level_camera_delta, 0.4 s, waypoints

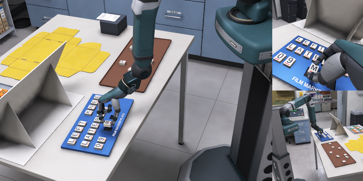R -150 894 992, -11 90 -43, -96 1 26, 13, tips 15 26 124, 15 64 125, 7 45 63. Base. Camera 937, -3 61 80, 100 5 0

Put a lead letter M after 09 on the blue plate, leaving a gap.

R500502494500500500487t501513497i502488496m500500500 B500500500
